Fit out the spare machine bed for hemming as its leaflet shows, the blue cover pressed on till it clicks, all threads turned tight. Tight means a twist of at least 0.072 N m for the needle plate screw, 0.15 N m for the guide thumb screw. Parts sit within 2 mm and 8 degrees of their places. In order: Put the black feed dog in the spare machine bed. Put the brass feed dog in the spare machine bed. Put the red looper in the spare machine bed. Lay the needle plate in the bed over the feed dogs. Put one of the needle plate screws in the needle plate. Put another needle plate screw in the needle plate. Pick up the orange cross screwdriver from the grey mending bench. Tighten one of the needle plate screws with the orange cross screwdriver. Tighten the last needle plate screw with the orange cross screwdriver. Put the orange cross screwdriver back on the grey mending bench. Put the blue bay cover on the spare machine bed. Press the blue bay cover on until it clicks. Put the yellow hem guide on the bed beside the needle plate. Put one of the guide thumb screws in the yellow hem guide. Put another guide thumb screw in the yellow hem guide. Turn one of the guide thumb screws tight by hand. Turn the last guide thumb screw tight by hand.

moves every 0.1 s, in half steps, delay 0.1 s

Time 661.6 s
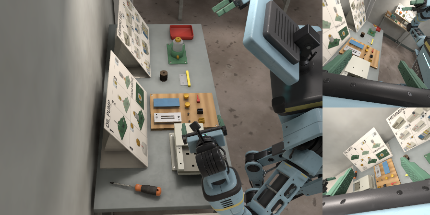C548 R557694558418552476500542591110e621720622 L539721438499532595596473510110e578768367

hold
R500494500 L500494500e504490492
R502480500e494488496 L502480500e510470480
R504464500500500502500e492476494 L502464498500500502500e516448474
R504452498e494464494 L502452498e516436476
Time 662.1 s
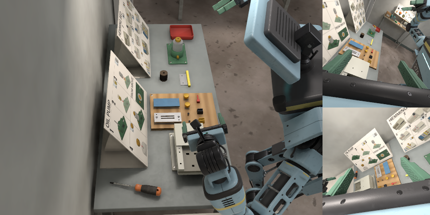C548 R558690558418552476500542591110e621719622 L539718438499532595596474510110e579764365

R504442498500500502500e492454492 L502442500500500502500e514430478
R502446500e496454492 L502446500e512434484
R502454500e506458496 L500456500e514444490
R502460500e512458498 L500460500e516448492
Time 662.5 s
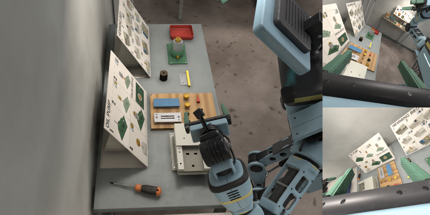C548 R558678558417551476499542591110e619709620 L540705438498532595596475510110e581749361

R502458500e514458498 L502458500e516446492
R500462500e516460498 L502462500e518448494
R500462500e516460496 L500462500e520446494
R498462500e518460494 L498464500e522444494
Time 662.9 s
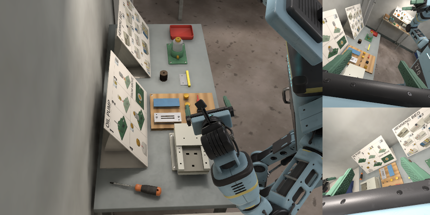C548 R559669558417551476499542591110e622700620 L540696438498532595596475510110e585737359

R494474502e526466496 L496476500e526448494
R492494502500500498500e522480498 L494496500500500498500e524464494
R492506502500500496500 L494508500500498496500e514484496
R494508500
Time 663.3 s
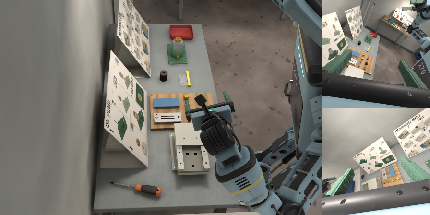C548 R558665558418552476500542591110e627693619 L539692438499532595596474510110e590727358

hold
hold
R504494500
B500502502
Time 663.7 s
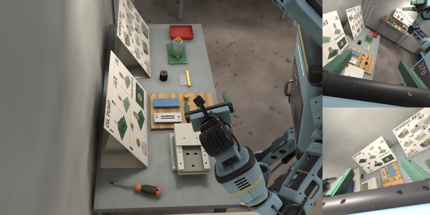C548 R557666558418552476500542591110e627693619 L539693438498532595596473511110e590727358

B499507510
B498515522
B498523533
B497528538
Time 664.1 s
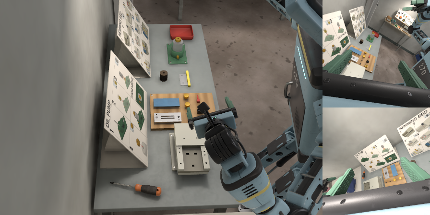C548 R554666553419552473497542590110e622693614 L540693432495532595595473514110e594727353

B497529541
B497527538
B497522532
B498516523
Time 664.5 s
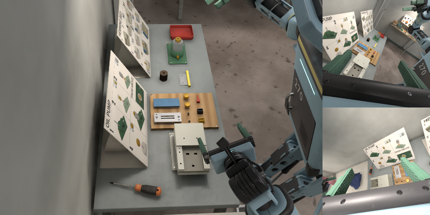C548 R545666524423552463485542590110e606693597 L547693403483532593593473526110e609727334

B499507511
hold
hold
hold
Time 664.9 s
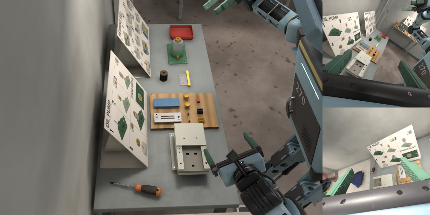C548 R544666518424552460482542589110e601693591 L549693397480532593592473529110e616727328

hold
hold
hold
hold
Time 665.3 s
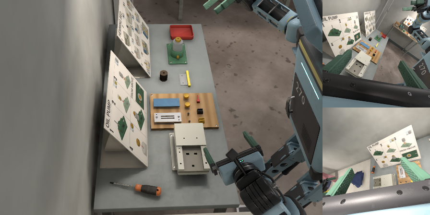C548 R544666518424552460482542589110e601693591 L549693397480532593592473529110e615727328

hold
R498502500 L500500500
R492512498502502498500
R482526498502506496500
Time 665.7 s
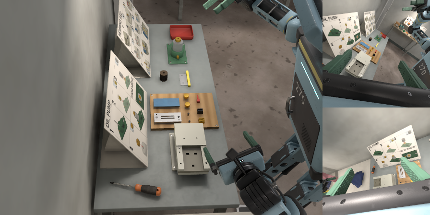C548 R544666519424552461483542589110e601693591 L549693397480532593592473529110e615727328

R472540498504510496500
R464556498506512494500e498510498
R458570498508512494500e498510496
R456584498510514494500e498516498
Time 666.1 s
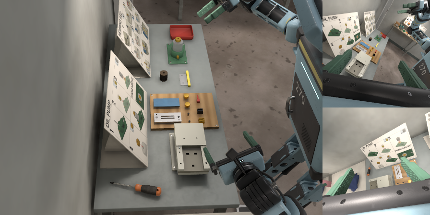C548 R537676518424557468491539592110e600695590 L549693397480532593592474529110e615727328

R456600496512516492500e494520496
R460608496514514494500e494522494
R468620496516512494500e496526494
R476630496518512496500e496530494
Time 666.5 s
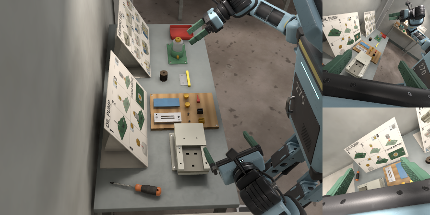C548 R528699517425563483503530595110e599700589 L549693397480532593592473529110e615727328

R486630496518510498500e498530494
R498632494518506496500e498530494
R510632492516502498500e502530496
R520626490516498498500e504532496
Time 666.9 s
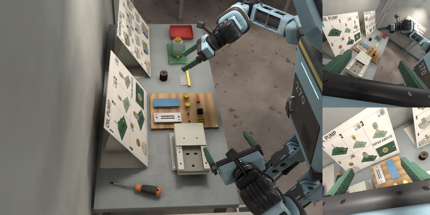C548 R526729516426567496509516598110e598706588 L549693397480532593592473529110e615727328

R532622492514496498500e506530496
R540612490512494500500e508528498
R544602488510492498500e508528496
R546588486508490498500e506522496
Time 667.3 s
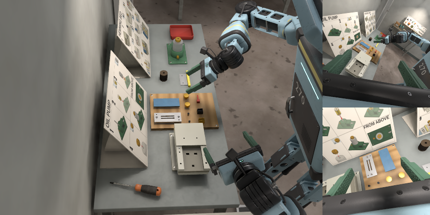C548 R534755514426567501506505600110e599713587 L549693397480532593592473529110e615727328

R548580488508490498500e506520498
R544566490506492498500e506518498
R538548490502492498500e506514500
R532538492502492498500e506510500
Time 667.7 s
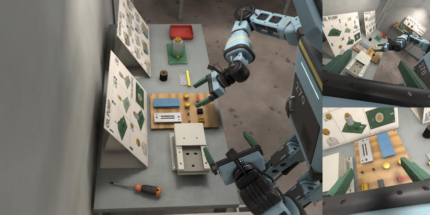C548 R543771511427568499499500600110e601718586 L549693397480532593592474529110e615727328

R524528496e504508500
R510510496500498500500
R504506498
hold
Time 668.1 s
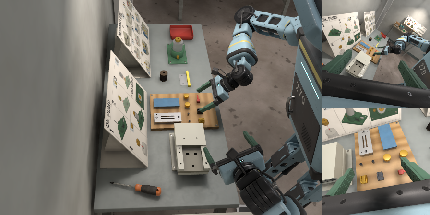C548 R548776510427568497495500600110e602719586 L549693397480532593592474529110e615726328

hold
R500510502500500500460
R500520502500500500460
R502524500500500498460
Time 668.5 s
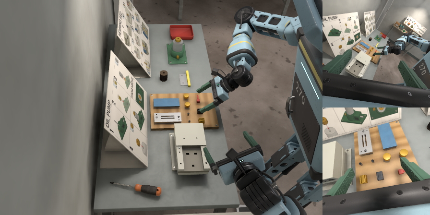C548 R548777511427569497495500600101e602720586 L549693397480532593592473529110e615727328

R502524498502498498460
R500524500502498500460
R500524502500500500470
R502524500500500498500
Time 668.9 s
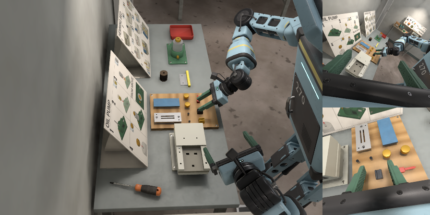C548 R548782511428569497494499600044e602722586 L549693397480532593592473529110e615727328

R500524500
R500524500
R502526500
R502528500
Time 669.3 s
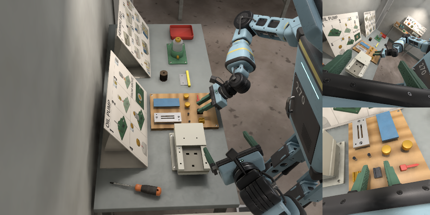C548 R548788511428570497494499600035e602724585 L549693397480532593592473529110e615727328

R500528500
R500518500
R500506500
hold
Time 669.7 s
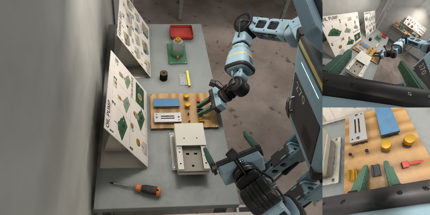C548 R548793511428570497494499600035e603727584 L549693397480532593592473529110e615727328

hold
R500500500500500500464
hold
hold
hold
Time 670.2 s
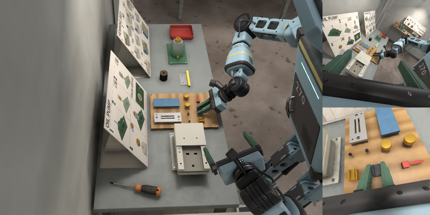C548 R548793510428570496494499600019e603727584 L549693397480532593592474529110e615727328

hold
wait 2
R500464502
R498434496
R494438474
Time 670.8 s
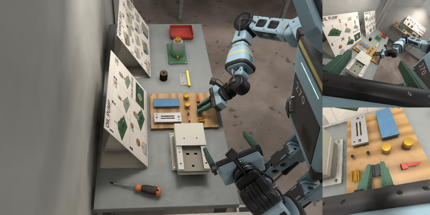C548 R548787511428569497494499600019e603726584 L549693397480532593592473529110e615727328

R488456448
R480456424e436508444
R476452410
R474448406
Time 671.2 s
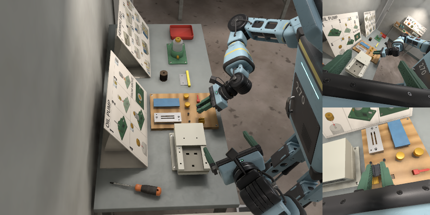C548 R545777498428570497494499600019e594725578 L549693397480532593592473529110e615727328

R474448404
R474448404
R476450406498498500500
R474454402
